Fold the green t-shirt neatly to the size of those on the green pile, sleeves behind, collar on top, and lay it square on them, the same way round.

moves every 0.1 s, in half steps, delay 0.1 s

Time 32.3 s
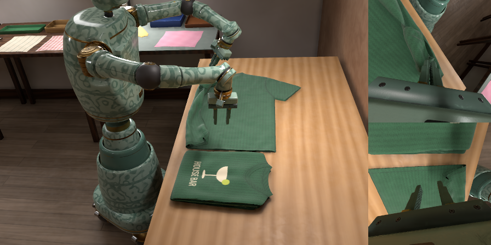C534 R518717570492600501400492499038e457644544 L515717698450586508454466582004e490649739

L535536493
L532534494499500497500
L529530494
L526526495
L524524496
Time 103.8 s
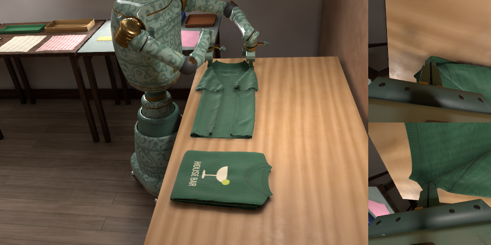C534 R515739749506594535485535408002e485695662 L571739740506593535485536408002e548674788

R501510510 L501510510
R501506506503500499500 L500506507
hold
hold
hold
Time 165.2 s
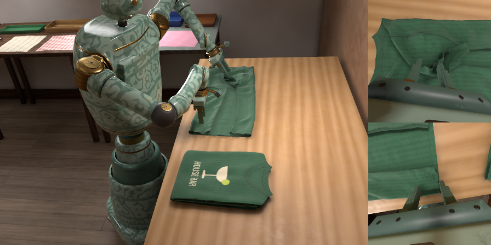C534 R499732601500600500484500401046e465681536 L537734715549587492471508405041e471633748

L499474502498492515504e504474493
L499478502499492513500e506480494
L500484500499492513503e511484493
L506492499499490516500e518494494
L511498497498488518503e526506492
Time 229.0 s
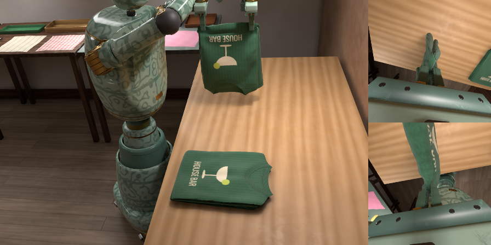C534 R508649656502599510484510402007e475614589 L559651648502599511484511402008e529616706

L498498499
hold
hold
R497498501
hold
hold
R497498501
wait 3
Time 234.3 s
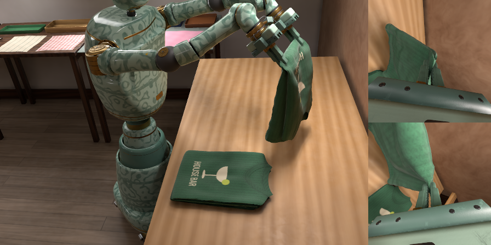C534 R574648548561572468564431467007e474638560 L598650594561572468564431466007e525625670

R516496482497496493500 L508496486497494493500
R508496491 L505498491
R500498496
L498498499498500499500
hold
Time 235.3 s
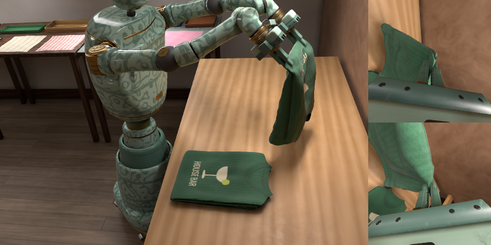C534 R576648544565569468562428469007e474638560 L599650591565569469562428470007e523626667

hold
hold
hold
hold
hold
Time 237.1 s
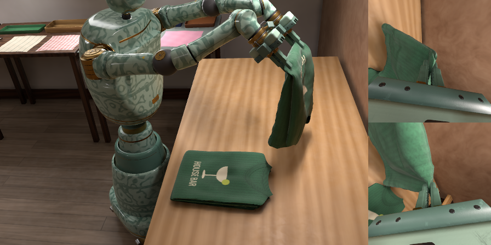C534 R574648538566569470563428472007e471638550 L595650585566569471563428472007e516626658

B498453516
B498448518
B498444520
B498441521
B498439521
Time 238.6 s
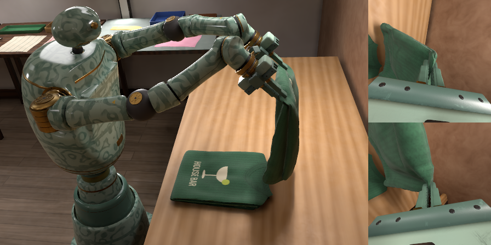C534 R561648493570569485568428486007e458638486 L572650544571569485568428486007e480626601

B498463513
B499469511
B499476508
B499482506
B499489503
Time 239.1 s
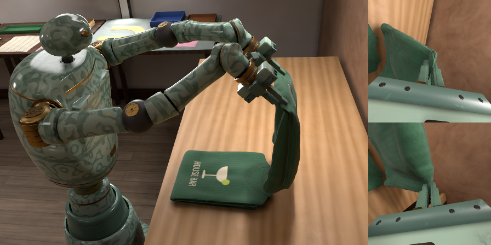C534 R559648484571569488568428488007e457638470 L568650535571569489568428489007e473626586

hold
hold
hold
hold
hold
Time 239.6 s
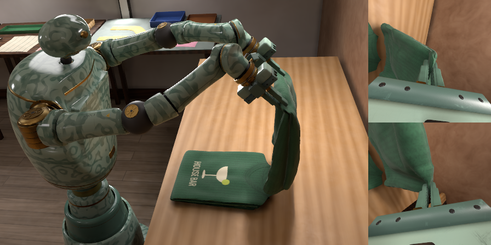C534 R559648484571569488568428489007e457638469 L568650535571569489569428489007e473626585

hold
hold
hold
hold
hold
hold
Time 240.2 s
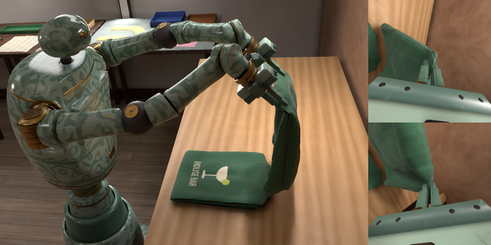C534 R559648483571569488568428489007e457638469 L568650534571569489568428489007e473626585

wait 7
R499506502 L497504501
R499512502500498500500 L496512500
R500518500 L496516500500498500500
R500518500500498500500 L497518501
R500520500500498500500 L497520501500498500500
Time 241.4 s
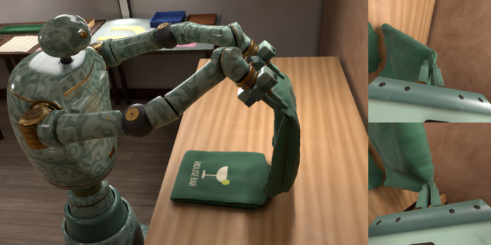C534 R560651484571570489569428489007e457640468 L567653534571569489569428489007e474627587

R501522498500496500500 L494524501498498499500
R501526498 L496526500498496499500
R500528500500498500500 L496528500
R498530499500498500500 L496530500500498500500
R498530499 L493530503500498500500
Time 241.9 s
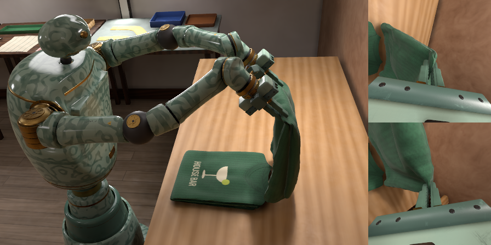C534 R560659483571570491569428491007e457645466 L567661534572569491569428491007e475630589

R492530502500498500500 L489528503499498502500
R486528503500498500500 L483526501
R479522504 L477524503500498500500
R475518503 L474520505
R472516504 L472516507e500490526
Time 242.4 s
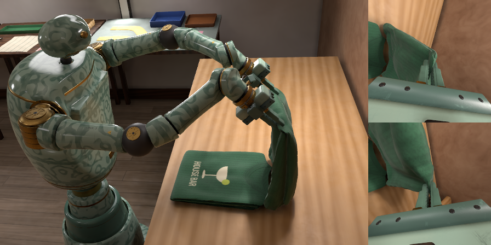C534 R556666484571570491569428492007e455652460 L562668535571569492569428492007e476631595

R472514504 L471512506e500488523
R471512506 L471510506e497486524
R469508504 L471508506e499490521
R469506504 L472506504
R472504504 L472504504
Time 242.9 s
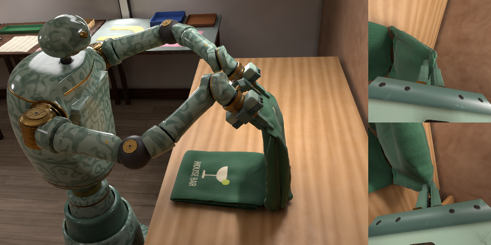C534 R550669485571569491569428492007e453656455 L556671536572569492569428492007e475628600

R476502504 L476502504
R477502503 L478502505
R479500504 L482500503
R482500503 L485500502500502500500
L490498501
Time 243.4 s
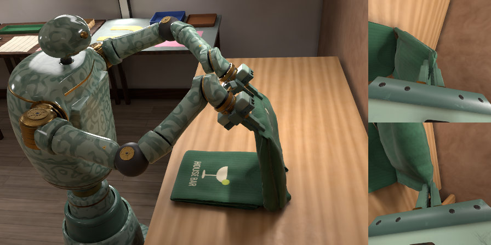C534 R544670486571570491569428491007e451659450 L551672537572569492569428492007e475626604

L494498501
hold
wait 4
R499496502
hold
hold
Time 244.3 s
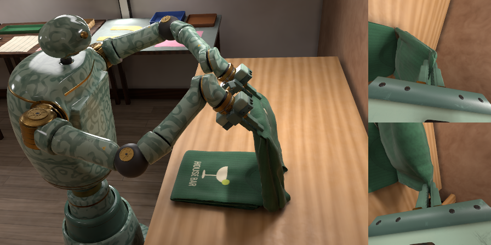C534 R543670486571570491569428491007e451659450 L550672537571569491569428491007e475626605

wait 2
R494498501 L494498501
R489498503 L490496501
R485496502 L487496502
R483496501 L486496503
R480496502498502499500 L481498505
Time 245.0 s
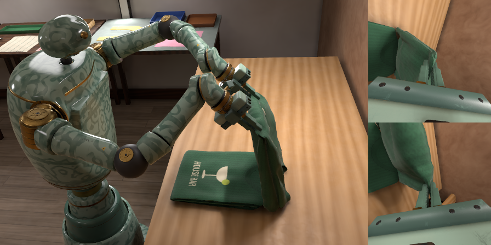C534 R542670487571570492569428491007e451659449 L548672537571569491569428491007e475626605

R477498503 L478498505
R474498505 L474496505
R470500507 L471496506
R466502505e490498482 L468500506499502502500
R465502504500502500500 L468504506
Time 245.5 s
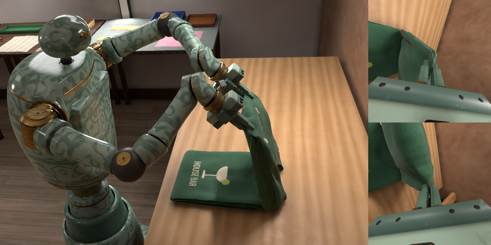C534 R536669488572569491569428491007e449660446 L543671538572569491569428491007e474624609

R464506506 L466506505
R465512507 L466510505
R468514506 L471512506
R471512506499502502500 L474514505500502500500
R475512503 L476514504
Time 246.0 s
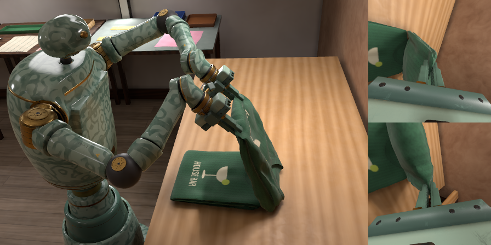C534 R527672489572569490568428490007e446661442 L535674540571570490569428490007e473622613

R479512504 L481512505
R483510504 L483508504
R486506503 L486506503
R490502501 L492502502
R496500500
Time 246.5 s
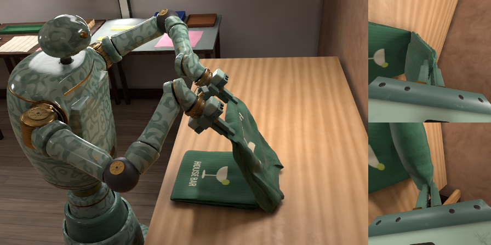C534 R522675490571569489569428490007e445663440 L530677541571570489569428490007e473623615

hold
hold
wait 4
R492502502 L493502500
R486504503 L487504502
R482506503 L483506504
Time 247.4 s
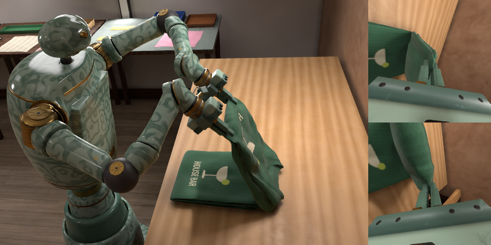C534 R521675490571569489569428490007e444663440 L529678541571570489569428490007e473623615

R482508503 L481508505e497494505
R478512505 L478510505e497494505
R474514505500502500500 L475512506e498496508
R469516504 L472516507
R466520505 L468520506500502500500
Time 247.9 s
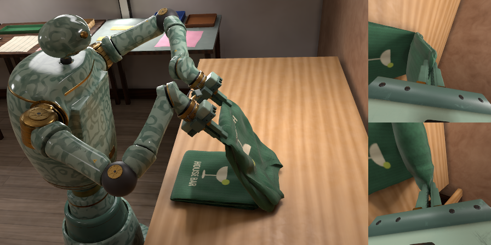C534 R516678491571569489569428490007e443665438 L524680542571570489569428490007e472622616

R464526506 L465526507
R463528507 L464528506
R460530508 L461530506
R460534508 L461532506
R460536508 L463534507
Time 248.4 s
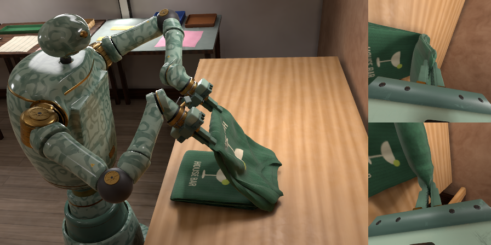C534 R507685493571569489568428489007e440668436 L516687543571569489568428489007e472624617

R463536507502502501500 L465536507
R466536505 L468536506
R469536504 L470534507
R474532505 L474532505
R475530506499500502500 L478528505499500502500
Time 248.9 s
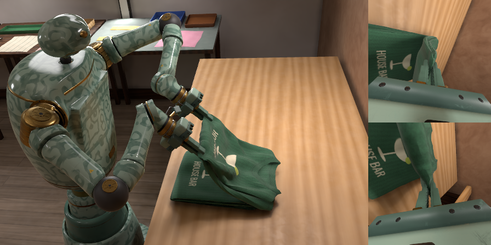C534 R497696495571569489568428488007e436675434 L506697545571569489568428489007e474629616

R481524505 L482524506
R483522504 L483520504
R486518503 L487518502
R487514502 L489514503
R492510502 L492508502
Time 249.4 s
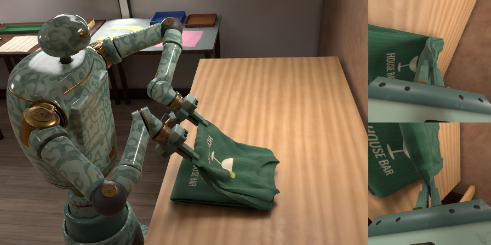C534 R493702496571570488569428488007e434678434 L502704546571570488569428489007e475632616

hold
hold
hold
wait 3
R496498500 L497500501
R492500502 L492500502
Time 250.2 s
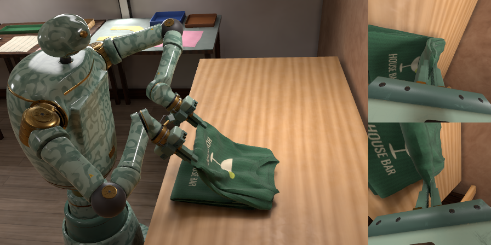C534 R492703496571570488569428488007e434679434 L502704546571570488569428489007e475632616

R487502502 L487502502
R485504502 L485502502e500494496
R483504501 L482504503
R482504503 L481504505
R482504503 L481502505
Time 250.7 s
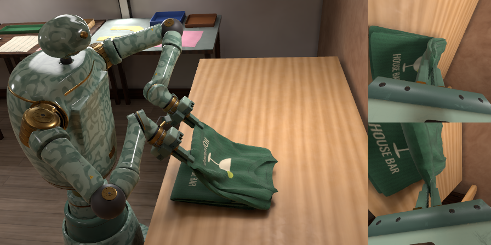C534 R488704496571570488569428488007e433680434 L498705547571570488569428489007e475632615

R483506504 L482502503
R486504503 L485502502
R492502502 L489502503500500500500
R494500501
R497500501
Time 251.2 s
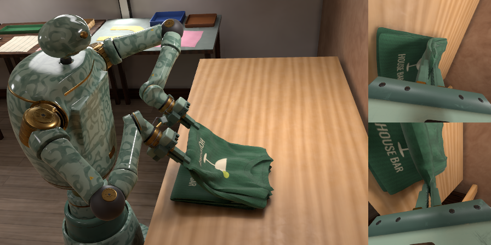C534 R486705497571570488569428488007e433681434 L495706548571570488569428488007e476632614

hold
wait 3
R494506501 L494506501
R492512502 L492512502
R490518501 L490518501
R489520503 L490520501
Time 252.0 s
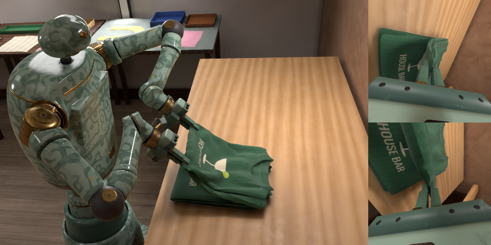C534 R485707497571570488569428489007e432682434 L494708548571570488569428489007e476634613

R486526503 L487526502
R486530503 L485530502
R485536502 L483534504
R482540503 L483538504
R482542503 L483542504
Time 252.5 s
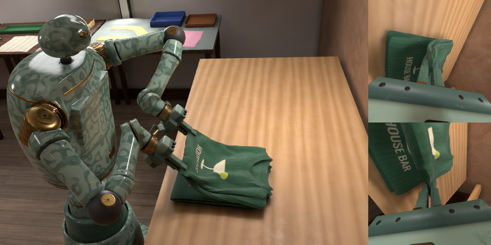C534 R482714498571570488569428489007e429686434 L491715548571570488569428488007e477639611

R482544503 L483544504
R485546502499498497500 L485544502498498499500
R486544503 L486542501498498496500e501548491
R489538503499500497500 L487536502e498554503
R492530502 L492530502499500497500e497546505
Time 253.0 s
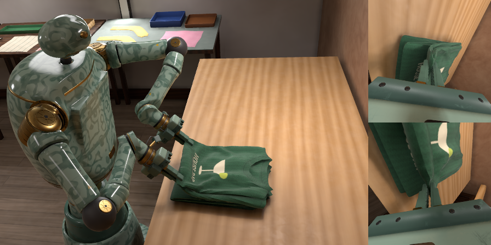C534 R478726498572569488568427489007e425691434 L487727549572569488568427489007e478650608

R494524501499500497500 L496524502e496536507
R496520500 L497518501e495532509
R496516500 L498514499e495530511
R497512501 L500512500498500499500e495526509
R497508501 L500508500e497516505
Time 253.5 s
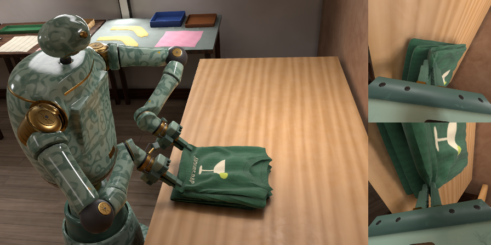C534 R476733499573567488567426489007e423694434 L486733549573568488567426489007e477661611

R497506501501500498500 L500506500e497510501
R497504501 L500502500501500498500
hold
R500500500
hold
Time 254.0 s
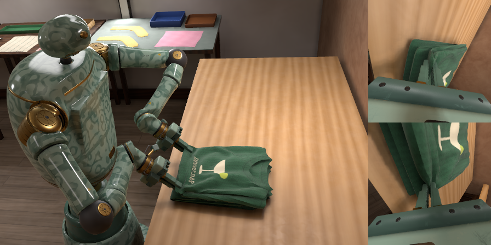C534 R476734499573567488566426489007e422694434 L486734549573567488566426489007e476663611

hold
hold
R500500500
R503500499
hold
R500500500
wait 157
R496500500 L496502500
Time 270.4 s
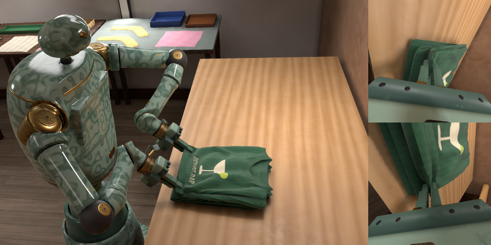C534 R476734499573567488566426489007e422694434 L486734549573567488566426489007e476663611

R493502500 L492502502
R492502502 L492502502
R494502501500500500511 L494502501500500500511
R497500501 L497500501
R497498501500500500511 L497498501500500500512
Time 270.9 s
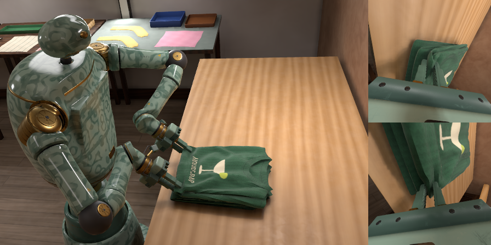C534 R475735499573567488566426489018e422695434 L485735549573567488566426489018e476664611

R497496501 L497496501
R497496501499500502506 L497496501499500502506
R497496501 L497494501
R497494501501500503500 L497494501501500503500
R493494500501500506500 L493496500501500506500
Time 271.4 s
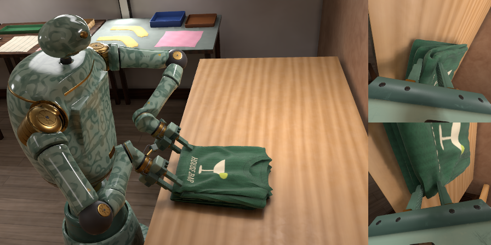C534 R474734499573568488567426489034e422695434 L484734549573567488567426489034e476663611

R487496502500500507500 L489496503500500507503
R483496504500500507500e503496499 L483496504500500507500
R481496505502500508504 L481496505502500508500
R479494504501500510500 L479494504503500511500
R477494503502500513500 L477494503503500511503
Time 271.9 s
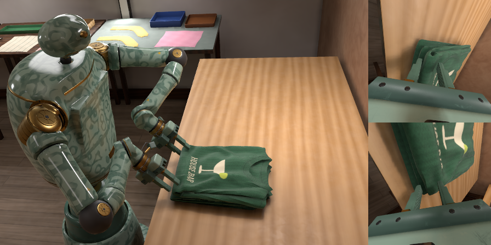C534 R470733500568573489572431488038e422694434 L480733550568573489572431488037e476662612

R477494503502500513500 L477492503502500513500
R476492504502500513504 L476492504502500513500
R479488504502500513500 L479490504503500514500
R482488503502500513500 L485490502503500514500
R490492501502500508500 L490492501
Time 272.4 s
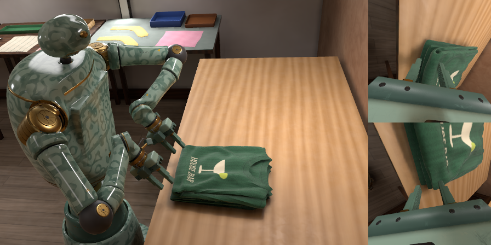C534 R465731500559580490579440487042e422695435 L475731551559580490579440487040e477659613

L494496501500500504503
hold
hold
hold
hold
R500488500500500507507 L500488500501500506507
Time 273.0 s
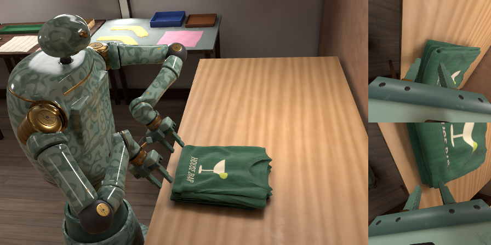C534 R464730501557582491581442487042e422694435 L474730551556582490581443487043e477657614

R500474500502500513518 L500474500503500511517
R498462499503500514500 L501462503503500514500
R499456494502500513510 L501456506502500513511
R506446490502500513500 L507446507502500513500
R516438489502500513511 L519438507502500513511
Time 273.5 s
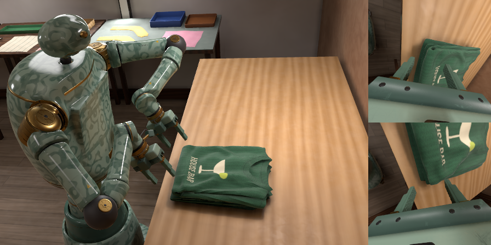C534 R465720499547588493587452486070e428687434 L475720552547588492587452486071e476647619

R528430485502500513500 L532430505503500511500
R537424483500500512509 L542424505503500511508
R539426482501500510500 L545424504503500511500
R538430481501500510506 L544430506501500510506
R533438480501500510500e513454494 L538438507502498508500
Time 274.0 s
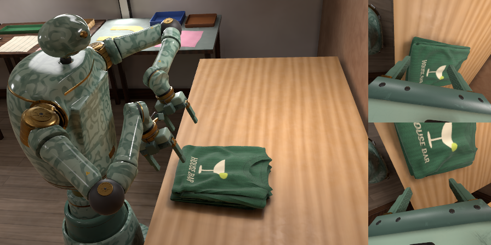C534 R473703496539592494591461485096e434673431 L484703553538592494591461485096e473636625

R530444481502500508505 L534444509503498507505
R528448482500500507500 L534448509501500506500
R528450482500500507504 L533450511500500507505
R526452481500500507500 L531452510500500507500
R526456481501500506503 L530456512501500506503
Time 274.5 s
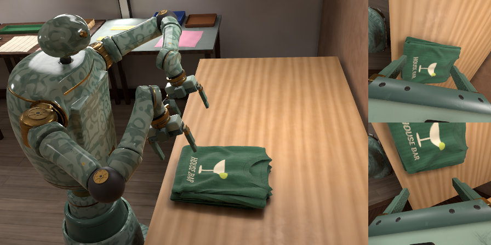C534 R481688490530595495594469485105e438659430 L494688556530595495594469485106e470627630

R524458480501500506500 L529460511501500506500
R523462481501500506500 L529462511501500506500
R521466480500500504500e505482503 L528464512502500504500
R520470482500500504500 L525470513502500504500
R512482488 L516482508
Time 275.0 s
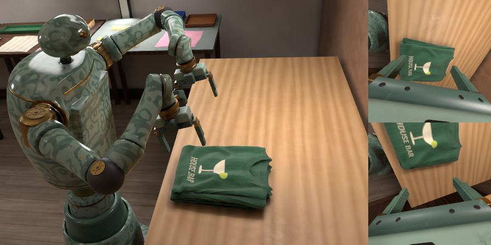C534 R487678485525597496595474485108e439653430 L501678559526597496595474484109e468624631

hold
R498498499
hold
R501502498501500498495 L500500500498500499495
R510510495 L511508502
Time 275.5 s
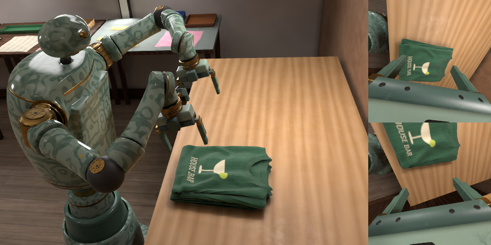C534 R488677484526597496595474485103e438653430 L502677559526597496595474484104e468624631

R522518490504502498492 L522518502496498500491
R530526486507502497500 L531526503494498499500
R534530483508500495489 L535530505492500498489
R538532481508500495500 L537534504490500496500
R542536481509500494486 L542538505489500498486
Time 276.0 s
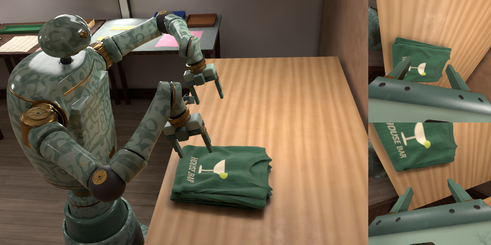C534 R496684480528596501595473483084e437663431 L510684560527596490595472487084e470631633

R549544481510502492500e494566517 L549544504488500497500
R554550477511502493482e492570521 L555550503488498497482
R558556475512502491500 L559556503486498496500
R561560474513500490479 L562560503484498495479
R560566476513500490500 L562564503483500494500
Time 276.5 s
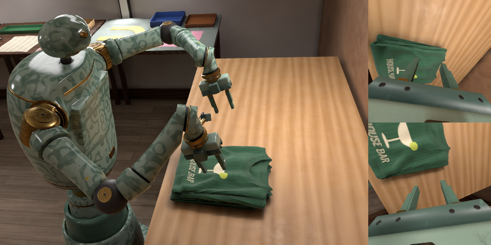C534 R510698474534593511593469479031e435680436 L525699561529594480595469491031e471645634

R560568478516502489479 L560568502480500495479
R558570482517502487500 L557570500480498495500
R553570483517502487490 L553570497481498493490
R548568487513502490500 L545568495483498494500
R542566493511502490500 L539566494484498495500
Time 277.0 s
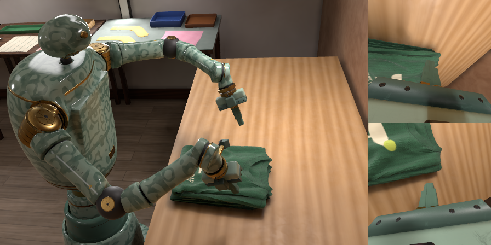C534 R525717469542588524590465473000e434690443 L539717561532588465593464497000e471660631

R535560496510502492500 L535564493489498495500
R532556498509502494500 L529558492492500498500
R527550498 L524552491494500499500
R523546500503502495500 L520546491494498499500
R520538503505502496500 L515540491495498497500e501520475
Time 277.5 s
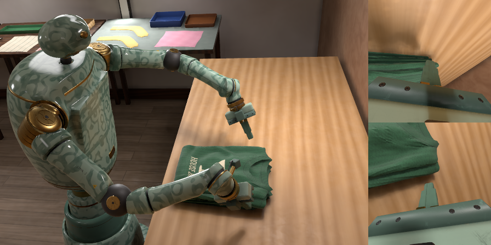C534 R532731468545585528588463470000e435693448 L547731559534585459593463500000e472669626

R514534504 L512534491495498497500
R511528502502500497500 L509528494
R508524502502500497500 L508526495498500499500
R505520503 L505522496498500499500
R505518503503502499500 L503518495497500498500
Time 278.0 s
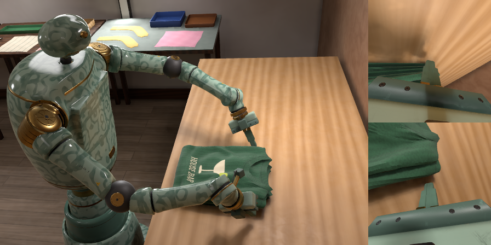C534 R536741468547583531587462469000e437694452 L550741557535583456592462502000e472675619

hold
R500502500 L500502500
hold
hold
R498496503 L499496497
R500494507 L499494494
